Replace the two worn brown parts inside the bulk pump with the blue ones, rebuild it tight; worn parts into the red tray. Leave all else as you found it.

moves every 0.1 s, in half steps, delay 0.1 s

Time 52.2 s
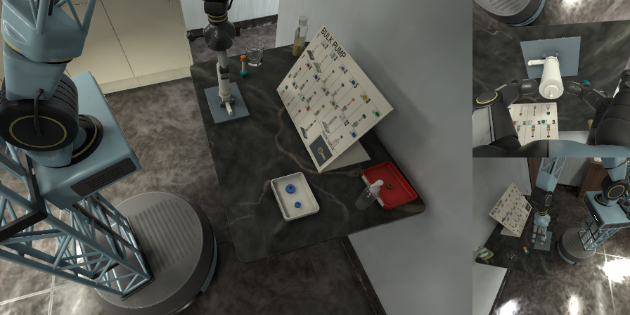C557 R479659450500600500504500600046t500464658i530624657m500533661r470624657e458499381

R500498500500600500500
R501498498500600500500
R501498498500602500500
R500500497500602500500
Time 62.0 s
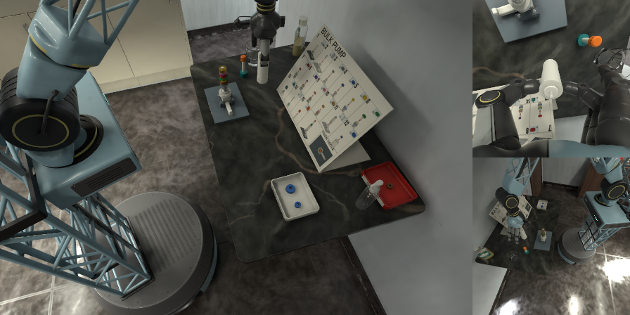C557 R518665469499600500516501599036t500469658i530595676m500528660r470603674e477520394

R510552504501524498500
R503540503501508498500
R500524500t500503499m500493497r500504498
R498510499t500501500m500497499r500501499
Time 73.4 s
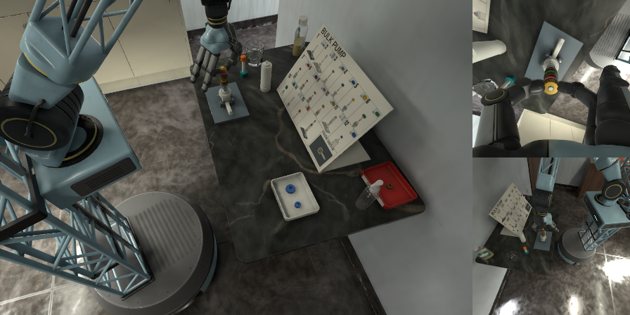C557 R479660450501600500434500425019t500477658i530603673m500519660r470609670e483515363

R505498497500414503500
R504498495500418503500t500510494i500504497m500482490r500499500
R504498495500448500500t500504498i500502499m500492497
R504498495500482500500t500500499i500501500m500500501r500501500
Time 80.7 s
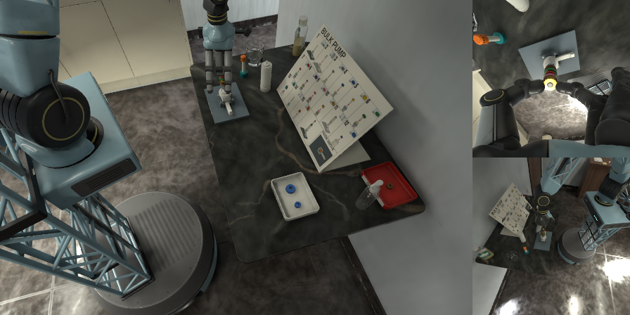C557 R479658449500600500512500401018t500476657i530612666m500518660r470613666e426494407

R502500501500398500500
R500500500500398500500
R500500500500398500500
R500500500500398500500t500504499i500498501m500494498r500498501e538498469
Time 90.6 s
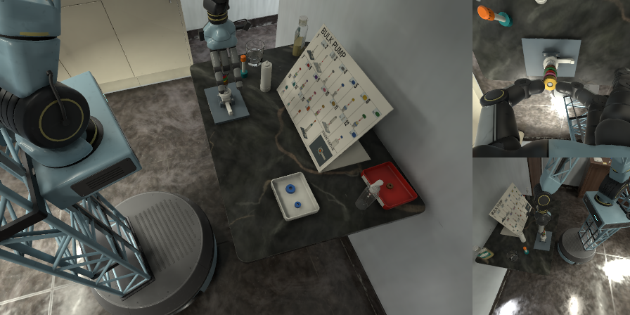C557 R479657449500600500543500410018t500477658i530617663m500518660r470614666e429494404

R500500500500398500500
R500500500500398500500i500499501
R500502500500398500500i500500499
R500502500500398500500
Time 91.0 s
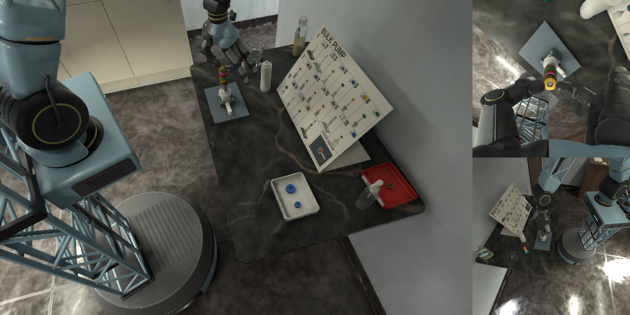C557 R479657449500600500595500467018t500477658i530614666m500518660r470610667e435493398

R500502500500398500500e539502470
R500502500500400500500t500504498i500495503m500494497r500498502
R498502499500400500500i500494504r500497502
R498502499500398500500m500493497r500495503
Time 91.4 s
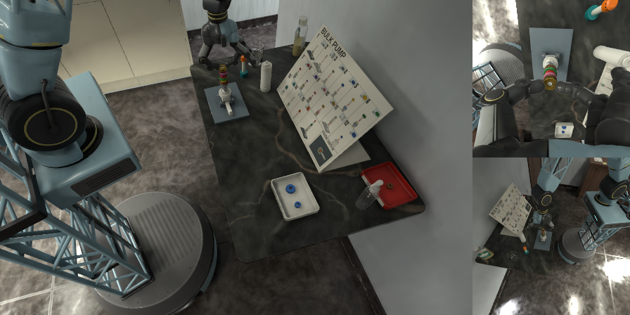C557 R479657450501600500590499543018t500477658i530610668m500518660r470609669e442494392

R498502499500398503500t500505498i500494504r500495503
R498502499500400503500i500493504m500492496r500495503
R498502499500400500500t500505497i500493504m500491496r500494503
R500502497500398500500t500506497i500493504m500490496r500493504
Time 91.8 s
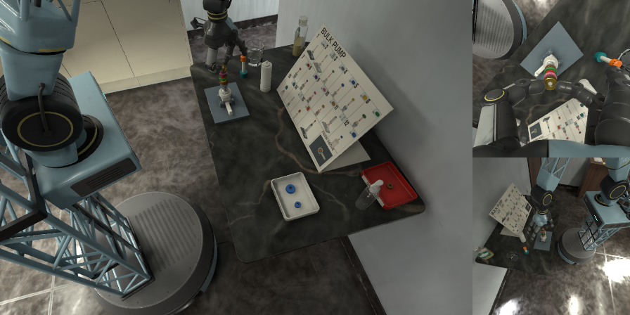C557 R479657450500600500533500594018t500477658i530603672m500518660r470603672e449495386

R500500497499398502500i500494503r500494503e543514466
R500500497499400502500i500495503r500495503
R500500497500402500500
R503500497500402500500i500497501m500490495r500497501
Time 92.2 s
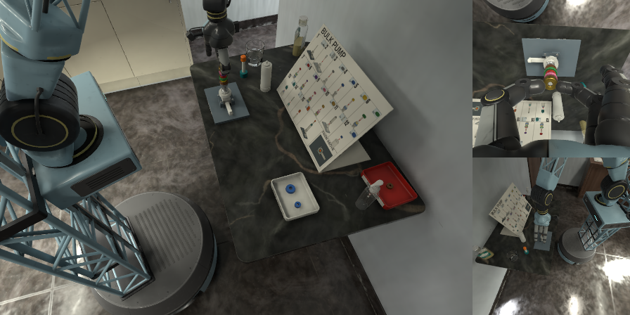C557 R478657450500600500457500591017t500477658i530597675m500518660r470597675e457498379

R503500497499402502500
R503500497499404502500
R503500497499404502500
R503500497499404502500e547528464
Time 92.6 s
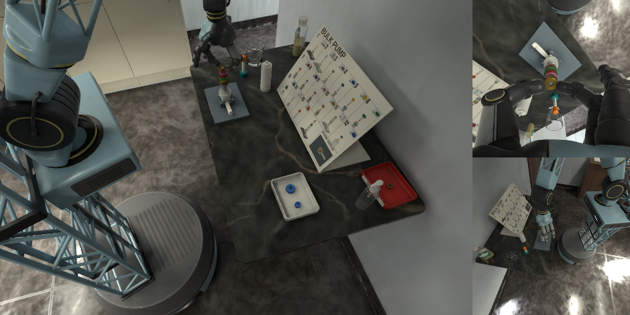C557 R478656450500600500407500537017t500478658i530595676m500518660r470595676e466502373

R503500497500406500500
R504500495502408501500
R503500497499408502500
R504500498499408502500
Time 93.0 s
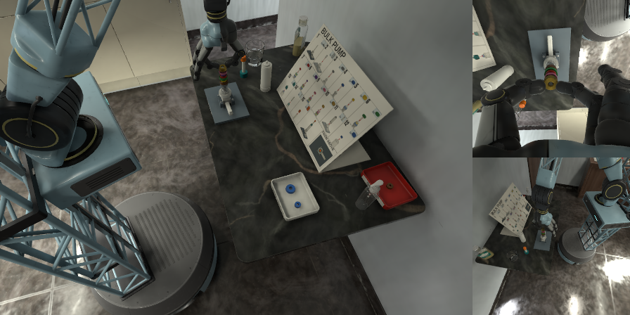C557 R479656450500600500406500467017t500478658i530595676m500518660r470595676e475508365

R504500498500408500500
R504500498502410501500e543540466
R504500498499412502500
R504502498499412502500
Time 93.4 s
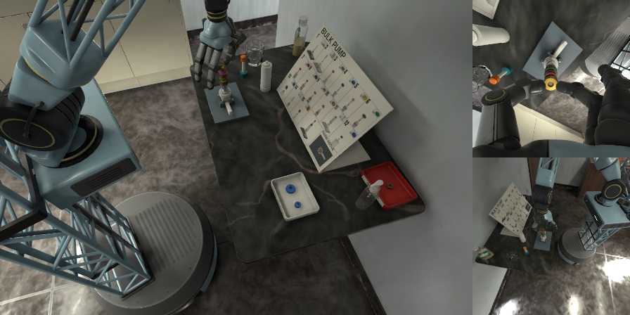C557 R479656450500600500449500414017t500478658i530595676m500518660r470595676e484516358

R501500498500420500500
R501496498502454501500
R501494498
R501496498500500500500
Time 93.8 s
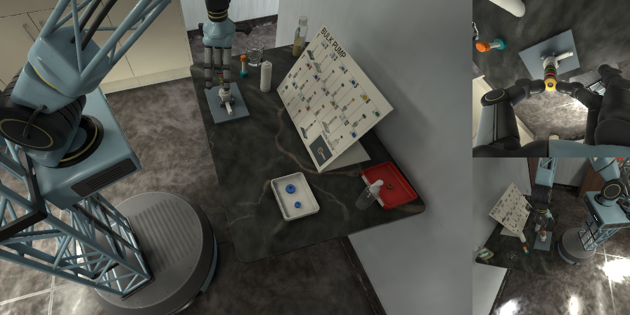C557 R479655450500600501485501401017t500477658i530595676m500518660r470595676e488521355

hold
hold
R500486500
R499472502499504502500t500504498m500491495
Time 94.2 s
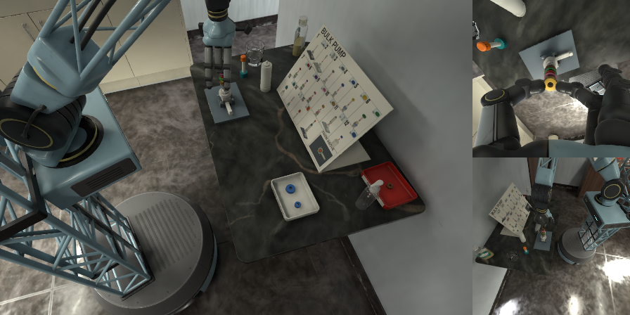C557 R480654450500600501485501401017t500477658i530595676m500518660r470595676e487520354

R493464508500520500500m500492496e484480497
R488466516501540498500
R482480527501560498500t500503498
R478498534502576501500m500493496
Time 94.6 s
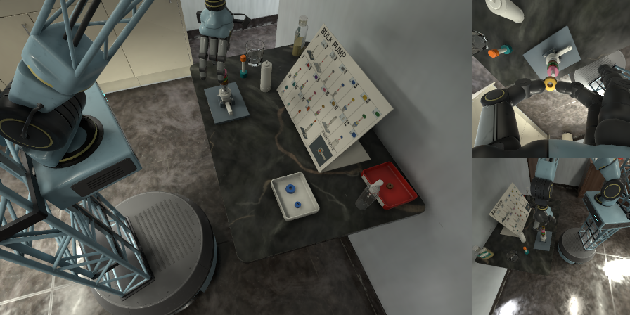C557 R477647453501600501458501409017t500477658i530595676m500518660r470595676e482514357

R480512538502580501500
R481518537503580500500m500494497
R477524536503578500500
R478532534504578501500
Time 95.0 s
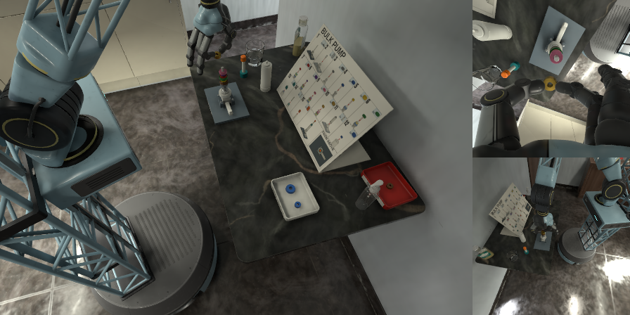C557 R473651461501600502413501450017t500477658i530595676m500517660r470595676e475509371

R481540534504576501500e479498561
R481544534504576501500e479502564
R478546534504578501500e475504568
R478546534504578501500
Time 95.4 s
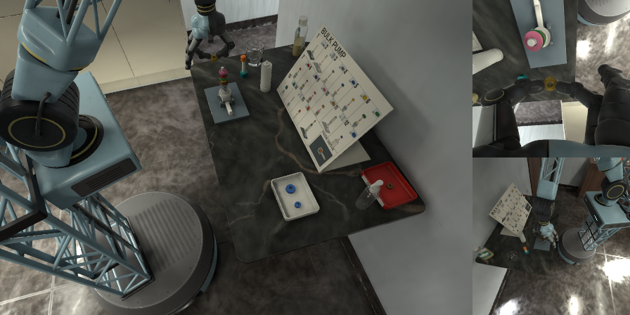C557 R468661469501600504400500507017t500477658i530595676m500517660r470595676e470509385

R480546535503578503500
R480548535503578503500
R477550536505580504500
R477548536506582502500
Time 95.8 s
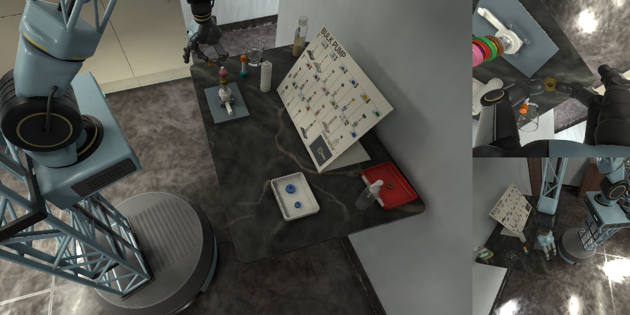C557 R464672477501600506423497563017t500477658i530595676m500517660r470595676e463512402

R479548537506582502500
R476552540505584504500
R476554540505588507500
R476554540506588505500
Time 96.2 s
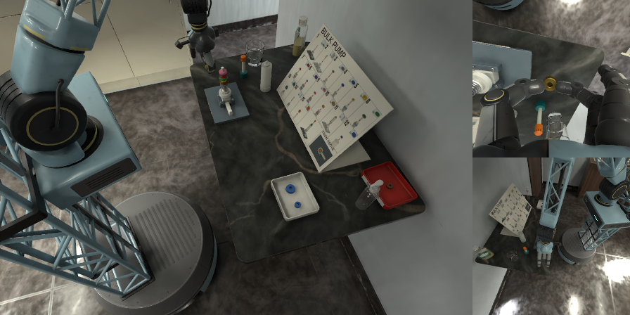C557 R459684486501600508478493597017t500477658i530595676m500517660r470595676e454517419

R477552536506580505500
R483552525505556504500
R492552512503532503500
R496540505
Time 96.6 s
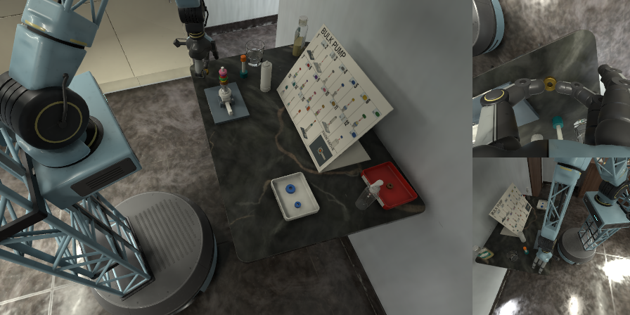C557 R455696491502600510523490597017t500477658i530595676m500517660r470595676e446524432

R499524502501502498500t500503498m500496498
R500510500t500501499m500499499
Rt500499500m500500499
Rm500501500
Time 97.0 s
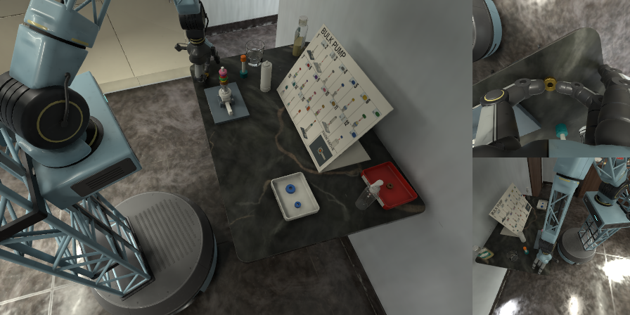C557 R455699492502599510524490597018t500477658i530595676m500518660r470595676e445526435

Rt500498500
Rt500498500m500502500
R501500498t500497500i500513493m500505500r500513493
Rt500499500i500520489r500517491
Rr500521487
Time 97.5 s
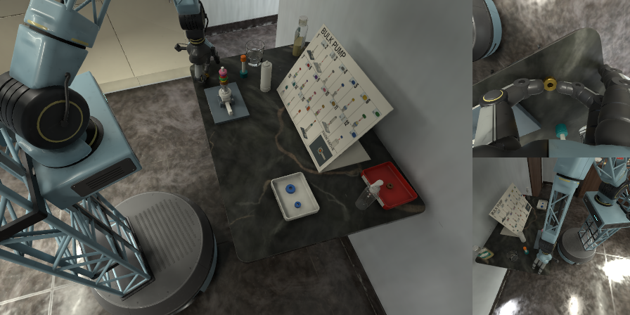C557 R455699492502599510523490597023t500474658i530601673m500521659r470601673e445526435

Ri500514490r500517488
Ri500512491r500513490
Ri500510492r500509494
Rr500504497
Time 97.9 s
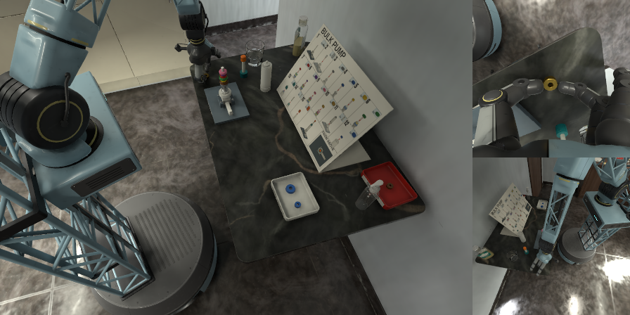C557 R455699492502599510523490597025t500474658i530621660m500523660r470621659e445526435

Rr500502499
hold
R500498500
R500486500
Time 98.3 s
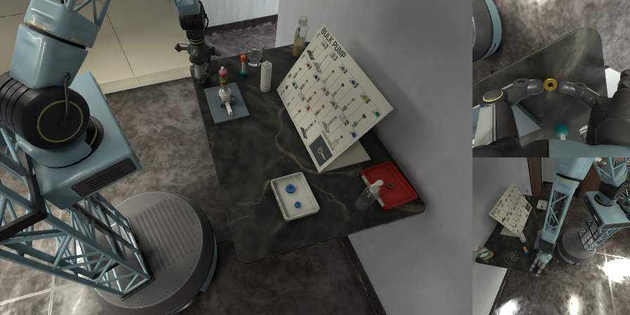C557 R455699492502599510523490597025t500474658i530624657m500523660r470625657e445526435

R500468497t500498500m500502500
R509440484
R518418468499500502500
R529408448496500502500
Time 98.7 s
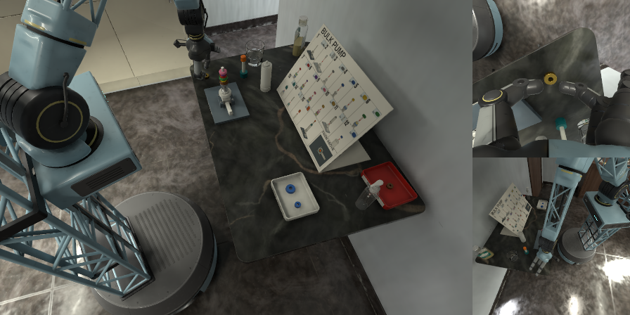C557 R457690489503599510523489597028t500473658i530624657m500524660r470624657e446517426

R538410435495500503500
R540412429495500503500
R543412426493502502500e514444401
R542412428492500503500e506448405
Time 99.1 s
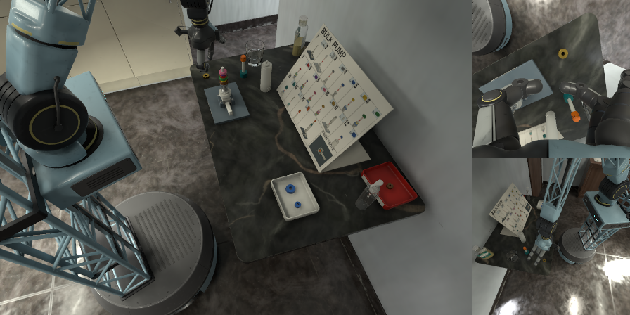C557 R464670475502600507523492597029t500473658i530624657m500525660r470624657e448503405

R539418433493500505500e497454412
R530436447495500503500e491466434
R523456459e491478455
R520472467496500502500e495486469
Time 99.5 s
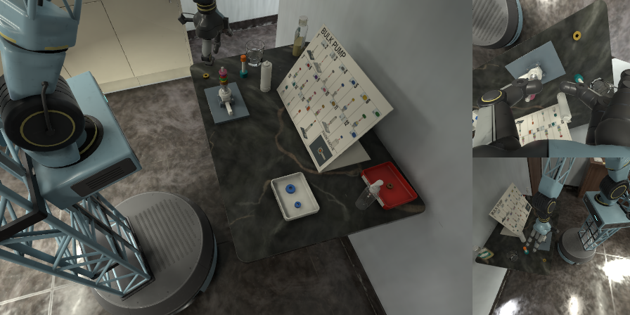C557 R472654462501600504523496597029t500473658i530624657m500525660r470624657e446495390

R520480467496500502500e498490475
R524488460496500502500e501492474
R527494454496500502500e505494476
R520510465e510502488
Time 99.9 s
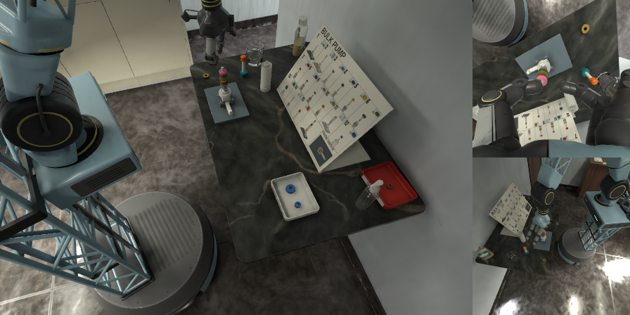C557 R477650454500600501523499597029t500473658i530624657m500525660r470624657e446493384

R511524481e515508505
R505520494e509508508
R501504498498500499500e502502504
R498498499e499500502
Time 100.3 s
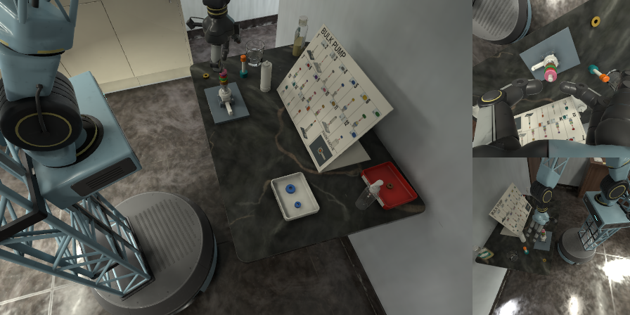C557 R479654450499600501523500597029t500473658i530624657m500525660r470624657e448494384

hold
hold
hold
hold
R500516500
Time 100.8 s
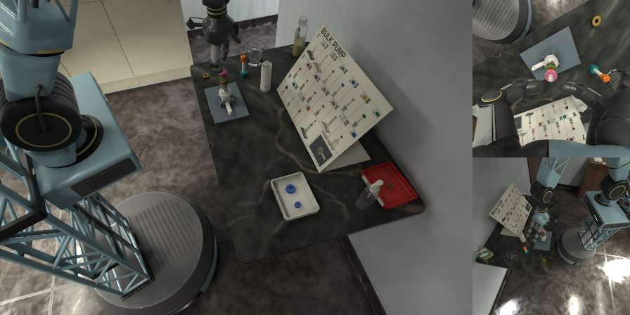C557 R479653450500600500523500597029t500473658i530624657m500525660r470624657e448494384

R500532500
R500538500
R500532500
R500518500
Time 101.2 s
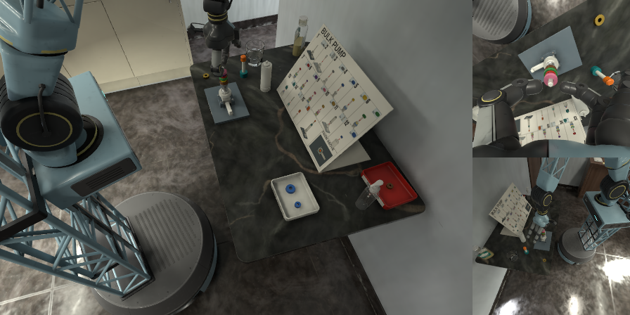C557 R479660450500600500523500597029t500473658i530624657m500525660r470624657e451497388

R500506500
hold
Rt500503500m500499500
Rt500506500m500496500
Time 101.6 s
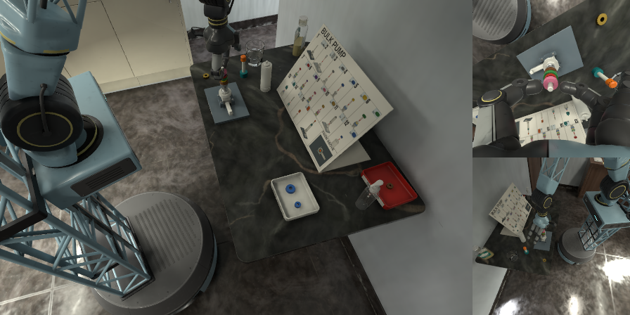C557 R479661450500600500523500597029t500473658i530624657m500525660r470624657e452497389

hold
Rm500496500
Rt500503500m500496500
Rt500498500m500496500
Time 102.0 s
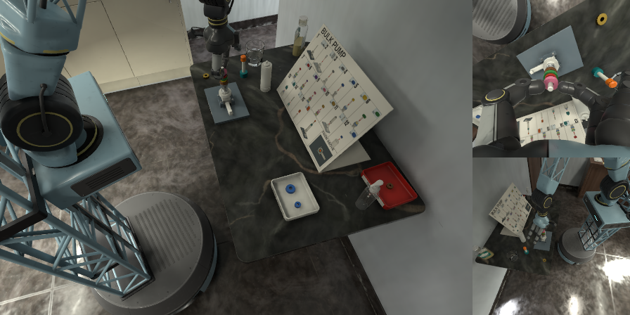C557 R479661450500600500523500597020t500478658i530624657m500521660r470624657e451497389

Rm500499501
Rt500500499i500499501m500498499
Rt500503499i500493506m500497498r500496503
Rt500503499r500493506
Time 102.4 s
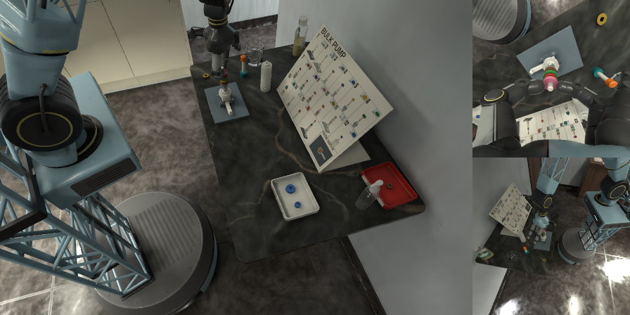C557 R479661450500600500523500597019t500476658i530624658m500519660r470624657e451497389

Rt500504499i500492506m500496499r500492507
Ri500492506m500495498r500492506
Ri500492506r500492506
R500500500t500504498i500492505m500494498r500492506
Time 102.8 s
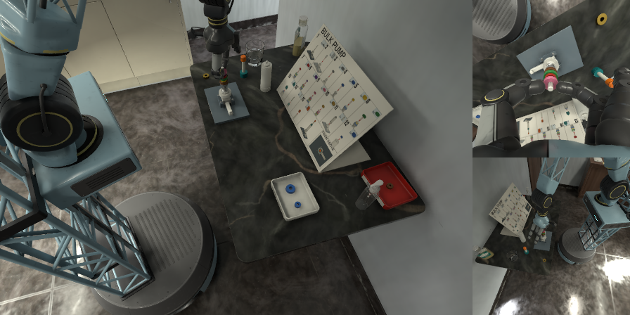C557 R479661450500600500523500597018t500477658i530614665m500519660r470615665e451497389

R500494500i500492505r500492505
R500484500i500492505
R500466500i500492505r500497502
R497454503i500492505r500495503
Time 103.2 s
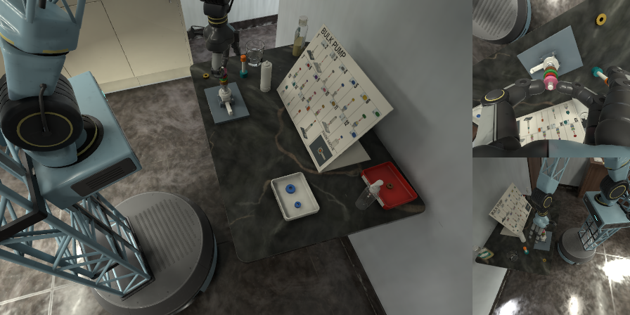C557 R479659450500600500523500597018t500477658i530605671m500519660r470606671e449495387

R494452516
R491460532503500500500i500497501r500497501
R483488559r500499500
R478518577504500498500r500498501
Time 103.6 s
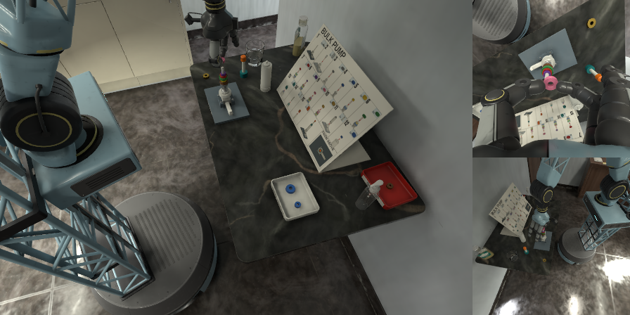C557 R477649455501600502524498597018t500477658i530598675m500519660r470602674e446493386

R479536570504500498500i500497501r500496502
R484536552
R490538536506500500500
R491546535r500498501
